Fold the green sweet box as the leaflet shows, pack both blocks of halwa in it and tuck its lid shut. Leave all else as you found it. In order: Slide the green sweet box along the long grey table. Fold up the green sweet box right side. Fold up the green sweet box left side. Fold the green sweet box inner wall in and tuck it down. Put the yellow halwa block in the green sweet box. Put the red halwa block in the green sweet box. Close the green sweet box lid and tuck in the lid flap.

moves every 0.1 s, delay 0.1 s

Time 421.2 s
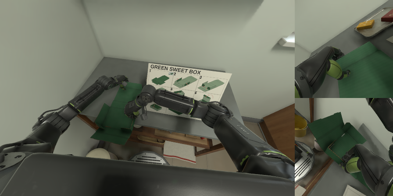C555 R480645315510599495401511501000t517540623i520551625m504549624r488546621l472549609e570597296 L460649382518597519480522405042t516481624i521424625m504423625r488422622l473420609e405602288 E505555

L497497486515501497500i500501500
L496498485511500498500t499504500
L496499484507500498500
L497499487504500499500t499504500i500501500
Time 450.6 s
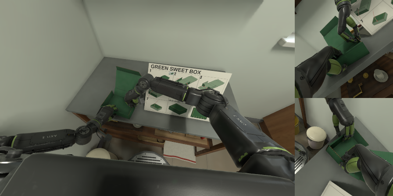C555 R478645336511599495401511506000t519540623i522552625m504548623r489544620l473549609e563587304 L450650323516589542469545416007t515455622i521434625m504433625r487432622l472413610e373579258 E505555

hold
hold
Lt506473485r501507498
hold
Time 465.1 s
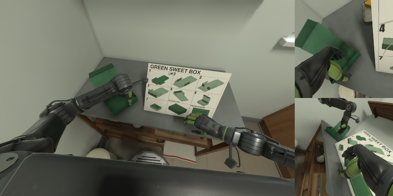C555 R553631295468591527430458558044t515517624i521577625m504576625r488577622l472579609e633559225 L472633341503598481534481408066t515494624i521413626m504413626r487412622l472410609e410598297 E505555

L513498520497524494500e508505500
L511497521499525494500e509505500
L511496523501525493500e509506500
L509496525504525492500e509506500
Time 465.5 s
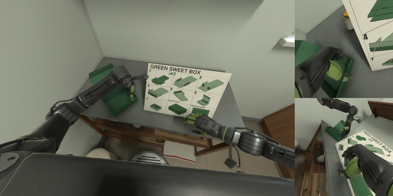C555 R553631295468591527430458558044t515517624i521577625m504576625r488577622l472579609e633559225 L478633350503597474498474403066t515494624i521413626m504413626r487412622l472410609e414600297 E505555

L508496526506524492500e509506499
L506496526509523492500e509506499
L504496527511521493500e509506499
L501496527512519493500e509506499
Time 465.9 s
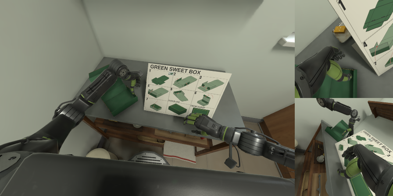C555 R553631295468591527430458558044t515517624i521577625m504576625r488577622l472579609e633559225 L482632362506598480461484409066t515494624i521413626m504413626r487412622l472410609e418602297 E505555

L500496526513517494500e509505499
L498497524513514495500e508505499
L497497522513512495500e508505499
L496498520513510496500e507504499
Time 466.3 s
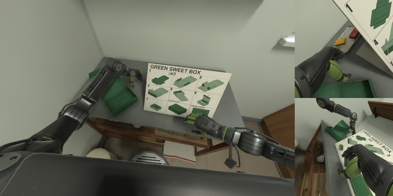C555 R553631295468591527430458558044t515517624i521577625m504576625r488577622l472579609e633559225 L483631374511599495439503421066t515494624i521413626m504413626r487412622l472410609e422604297 E505555

L496498518512507497500e506503499
L495499516510505498500e505503499
L495499512508504498500e504502499
L496499508507503499500e503502499
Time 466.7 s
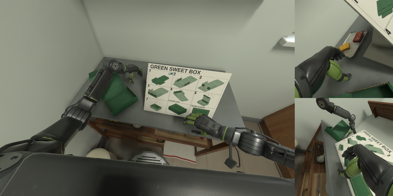C555 R553631295468591527430458558044t515517624i521577625m504576625r488577622l472579609e633559225 L482630383516598510430519431066t515494624i521413626m504413626r487412622l472410609e425605297 E505555

L498499504
L499500501
L499499500501500500500
hold
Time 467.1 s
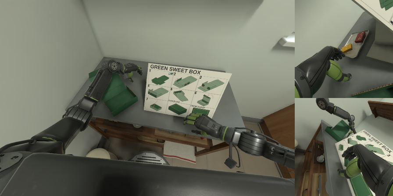C555 R553631295468591527430458558044t515517624i521577625m504576625r488577622l472579609e633559225 L481630386518597516429524434066t515494624i521413626m504413626r487412622l472410609e426606297 E505555

hold
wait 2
L498499499
B500500499
L496499498 B500500497
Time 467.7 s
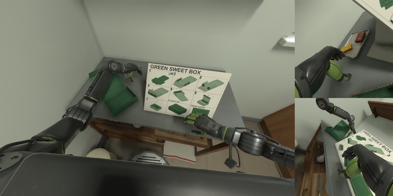C555 R553631295468591527430458558044t515517624i521577625m504576625r488577622l472579609e633559225 L481630386517597517429524434066t515494624i521413626m504413626r487412622l472410609e425606296 E505555

L495499498500499500500 B500500496
L494499498 B500500495
L493498498500499500500 B500500494
L492498498500499500500 B500501493
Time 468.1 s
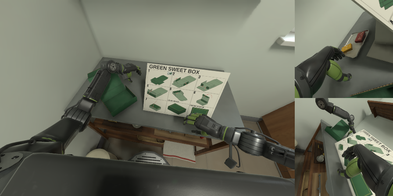C555 R553631295468591527430458558044t515517624i521577625m504576625r488577622l472579609e633559225 L479630385517597517429524433066t515494624i521413626m504413626r487412622l472410609e424606296 E505555

L490499498500498500500 B500501492
L489499498500498499500 B500501491
L488499498500498499500 B500500490
L488499497500498500500 B500500489
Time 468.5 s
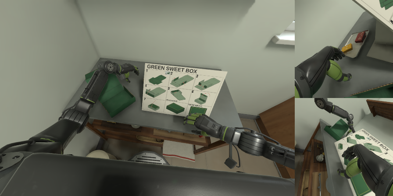C555 R553631295468591527430458558044t515517624i521577625m504576625r488577622l472579609e633559225 L475630385517597517432524431066t515494624i521413626m504413626r487412622l472410609e422607294 E505555

L487499497500497500500 B500501487
L486499496500497500500 B500501486
L484499496500497500500 B500501486
L482500496500497500500 B500501485
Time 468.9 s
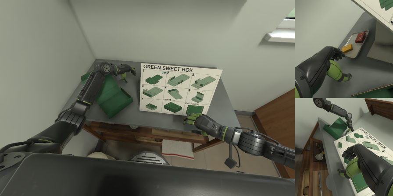C555 R553631295468591527430458558044t515517624i521577625m504576625r488577622l472579609e633559225 L469630384516597518434524428066t515494624i521413626m504413626r487412622l472410609e418607291 E505555

L482499496500497500500 B500501484
L483499495500497500500 B499500483
L481499494500496500500 B499501482
L481498493500496500500 B500501481
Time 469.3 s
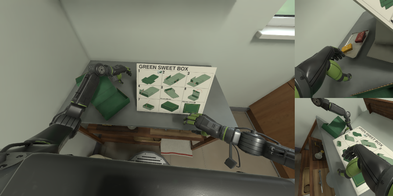C555 R553631295468591527430458558044t515517624i521577625m504576625r488577622l472579609e633559226 L463631382516597518438524426066t515494624i521413626m504413626r487412622l472410609e414608288 E505555

L480499493500496500500 B500501481
L479500494500496500500 B500501480
L478499493500496500500 B500501479
L478499492500496500500 B500501478
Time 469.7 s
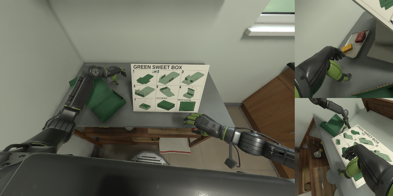C555 R553631295468591527430458558044t515517624i521577625m504576625r488577622l472579609e633559226 L454630380514597519442524422066t515494624i521413626m504413626r487412622l472410609e409608284 E505555

L478499491500496500500 B500501478
L478499491500496500500 B500501477
L477499491500495500500 B500501477
L477499490500495500500 B500501477
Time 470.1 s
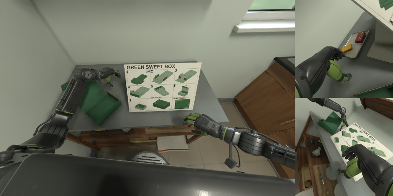C555 R553631295468591527430458558044t515517624i521577625m504576625r488577622l472579609e633559227 L444630377513597520447524419066t515494624i521413626m504413626r487412622l472410609e404608279 E505555

L476499489500495500500 B500502476
L477499488500495500500 B500502476
L476499488500495500500 B499501476
L476499488500496500500 B499501475
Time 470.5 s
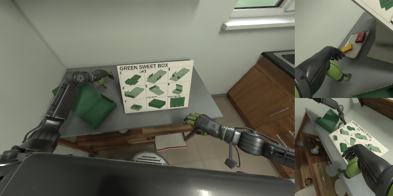C555 R553631295468591527430458558044t515517624i521577625m504576625r488577622l472579609e634559227 L434630372512597521454524415066t515494624i521413626m504413626r487412622l472410609e399608272 E505555

L477499487500496500500 B500501474
L477499487500495500500 B500501475
L477500487500494500500 B500501475
L478499486500495500500 B500502475
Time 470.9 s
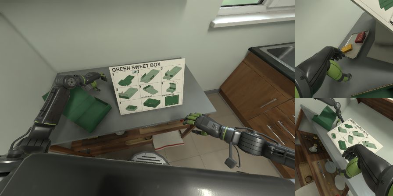C555 R553631295468591527430458558044t515517624i521577625m504576625r488577622l472579609e634559227 L424630367510597522460524412066t515494624i521413626m504413626r487412622l472410609e394607265 E505555

L478499485500495500500 B500502474
L477499485500495500500 B500501475
L478499484500495500500 B500501475
L480499484500495500500 B500501475
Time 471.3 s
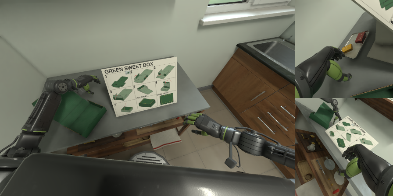C555 R554631295468591527430458558044t515517624i521577625m504576625r488577622l472579609e634559226 L413630360508597523468525409066t515494624i521413626m504413626r487412622l472410609e389605255 E505555

L480499484499495500500 B500501475
L479500484499495500500 B500501475
L480499484500496500500 B499502476
L481499484500496500500 B499502477
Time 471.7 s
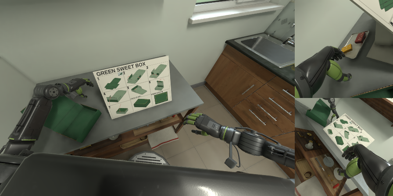C555 R553631295468591527430458558044t515517624i521577625m504576625r488577622l472579609e634559227 L405630355507597523474524406066t515494624i521413626m504413626r487412622l472410609e386604248 E505555

L482499484500496501500 B500501477
L483500484500495501500 B500501477
L484500485500495500500 B500501478
L484499485500496500500 B500501479
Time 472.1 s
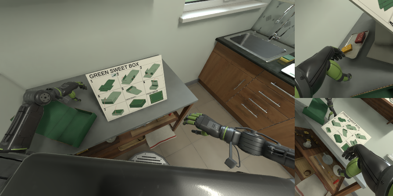C555 R554631296468591527430458558044t515517624i521577625m504576625r488577622l472579609e634559226 L397630347505597524481525405066t515494624i521413626m504413626r487412622l472410609e385603239 E505555

L484499484500496500500 B500501479
L485500485499496500500 B500501479
L486500485499496500500 B500501480
L487499486500497500500 B500501482
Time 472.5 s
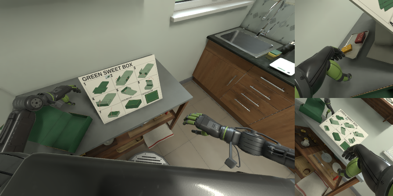C555 R554631296468591527430458558044t515517624i521577625m504576625r488577622l472579609e634559226 L390630341503597524487524404066t515494624i521413626m504413626r487412622l472410609e386602233 E505555

L488499486500497500500 B500501482
L488499487500496500500 B500501483
L489500487500496500500 B500501483
L490500487500497500500 B500501484
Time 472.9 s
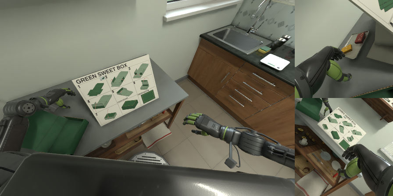C555 R554631296468591527430458558044t515517624i521577625m504576625r488577622l472579609e634559226 L385630335502597524492524403066t515494624i521413626m504413626r487412622l472410609e387602227 E505555

L491499488500498500500 B500501485
L492499490500497500500 B500501487
L492500490 B499500488
L493500491500498500500 B499500489
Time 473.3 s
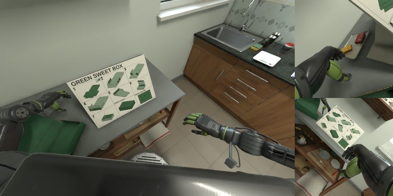C555 R554631296468591527430458558044t515517624i521577625m504576625r488577622l472579609e634559226 L381630331501597525496525403066t515494624i521413626m504413626r487412622l472410609e388602223 E505555

L494499491500498500500 B500501489
L495499492500498500500 B500501490
L494500494499498500500 B500500492
L495500494 B500500493
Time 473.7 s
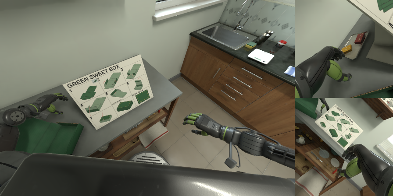C555 R554631296468591527430458558044t515517624i521577625m504576625r488577622l472579609e634559226 L378630327501597524499524403066t515494624i521413626m504413626r487412622l472410609e390602220 E505555

L497499495500499500500 B500500494
L498499496 B500500495
L498500497500499500500 B500500496
L499500498
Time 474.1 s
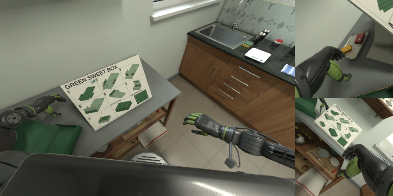C555 R554631296468591527430458558044t515517624i521577625m504576625r488577622l472579609e634559226 L377630325501597524500524403066t515494624i521413626m504413626r487412622l472410609e390602218 E505555

L499499499 B500501499
hold
hold
L500500500
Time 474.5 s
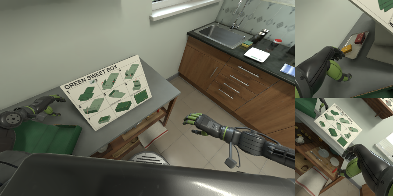C555 R554631296468591527430458558044t515517624i521577625m504576625r488577622l472579609e634559226 L377630325500597524500524403066t515494624i521413626m504413626r487412622l472410609e390602218 E505555

hold
hold
L494502520497504500500
L487504539494508501500
L484505548493509501500
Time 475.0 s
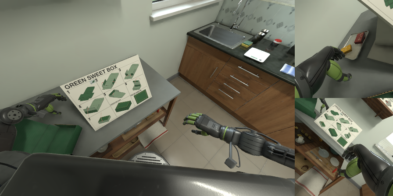C555 R553631296468591527430458558044t515517624i521577625m504576625r488577622l472579609e633559227 L375631331501598521496521402066t515494624i521413626m504413626r487412622l472410609e388601222 E505555

L486506546493509501500
L491504543495508501500
L496503539496506501500
L503503534497505501500
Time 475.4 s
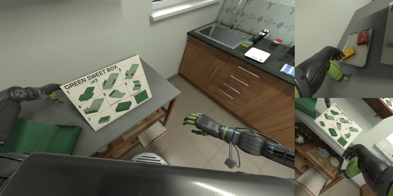C555 R554631295468591527430458558044t515517624i521577625m504576625r488577622l472579609e634559225 L370634348502599511483512402066t515494624i521413626m504413626r487412622l472410609e378593244 E505555

L508503531498504501500
L512503530499503501500
L514503530500503500500
L515504529500503500500
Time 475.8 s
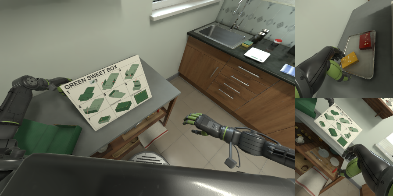C555 R554631295468591527430458558044t515517624i521577625m504576625r488577622l472579609e634559226 L373636362502600508478508403066t515494624i521413626m504413626r487412622l472410609e380591261 E505555

L514504526499502501500
L509501516
L504499505
hold
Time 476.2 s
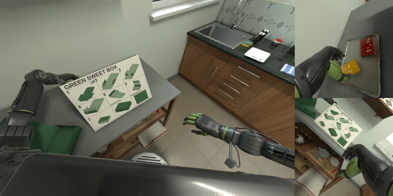C555 R554631295468591527430458558044t515517624i521577625m504576625r488577622l472579609e634559225 L378638371502600506475506403066t515494624i521413626m504413626r487412622l472410609e385593272 E505555

L500498498
hold
hold
L500510498500501500500
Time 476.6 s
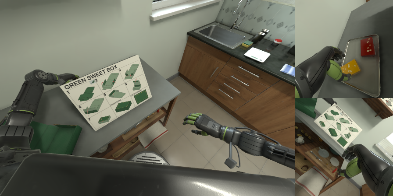C555 R554631295468591527430458558044t515517624i521577625m504576625r488577622l472579609e634559226 L378638371502600507475507403066t515494624i521413626m504413626r487412622l472410609e385593273 E505555

L500520497500502500500
L500521497
L500517498
L500515498
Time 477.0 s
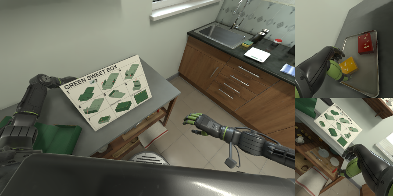C555 R554631295468591527430458558044t515517624i521577625m504576625r488577622l472579609e634558225 L378645370502600506473507404066t515494624i521413626m504413626r487412622l472410609e387595273 E505555

L500514499
L500508499
hold
hold
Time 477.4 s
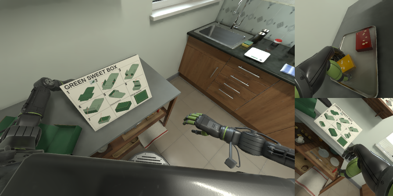C555 R554631295468591527430458558044t515517624i521577625m504576625r488577622l472579609e634559225 L378650370502600506473507404066t515494624i521413626m504413626r487412622l472410609e389597273 E505555

Lt500494500i500504500m500505500r500505500l500506500
hold
Li500504500m500505500r500505500l500506500
Lt500495500i500504500m500505500r500505500l500506500
Lt500495500i500505500m500505500r500505500l500506500
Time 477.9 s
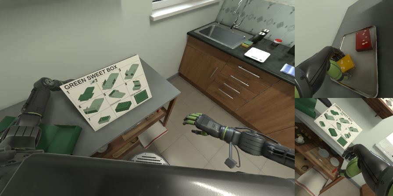C555 R554631295468591527430458558044t515517624i521577625m504576625r488577622l472579609e634559225 L378650370502600506473507404056t515488624i521417626m504418626r487417622l472417609e389597273 E505555

Li500505500m500500499r500505500l500506500
Lt500501500i500505500r500500499l500506500
Lt500496500i500501500m500502500r500501500l500501500
Lt500491499i500502499m500504500
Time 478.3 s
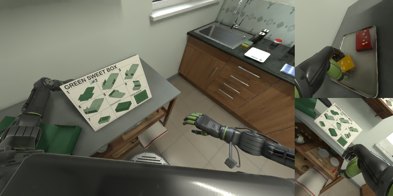C555 R554631295468591527430458558044t515517624i521577625m504576625r488577622l472579609e634559225 L378650370502600506473507404053t515488624i521421626m504419625r487420621l472425609e389597273 E505555

Lt500486499i500504499m500505500
Lt500488499m500503499r500502500
Lt500488499i500506500m500505499l501501500
Li500507500
Lr500503499
Li500506499
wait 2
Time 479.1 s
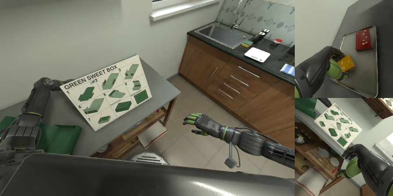C555 R554631295468591527430458558044t515517624i521577625m504576625r488577622l472579609e634559225 L378650370502600506473507404049t515485624i521422625m504422625r487422621l473425609e389597273 E505555

L501497499
L501494499
L500484499
L499475497
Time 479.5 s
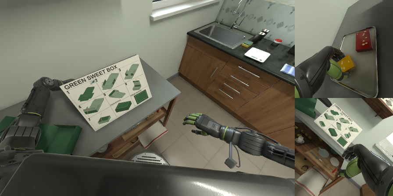C555 R554631295468591527430458558044t515517624i521577625m504576625r488577622l472579609e634559225 L378648370502600506473507404049t515486624i521422625m504422625r487422621l473425609e388596273 E505555

L497471490
L493473480500499500500
L487478467500497500500
L484483456500496499500
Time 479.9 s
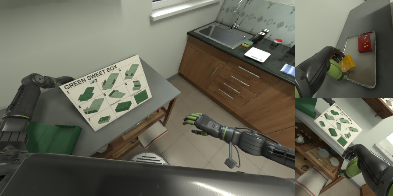C555 R554631295468591527430458558044t515517624i521577625m504576625r488577622l472579609e634559225 L375638364501600507475507404049t515485624i521422625m504422625r487423621l473425609e383593267 E505555

L486486450500496499500
L491488449500496500500e490494449
L497491449500496500500
L502493448500497500500
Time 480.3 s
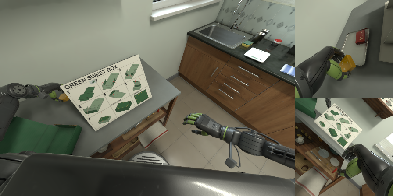C555 R554630296468591527430458558044t515517624i521577625m504576625r488577622l472579609e634558226 L370632341501600507482508402049t515485624i521422625m504422625r487424621l473425609e376589241 E505555

L507494447499497500500
L510496446499497500500
L512498445499497499500
L512499447499497500500
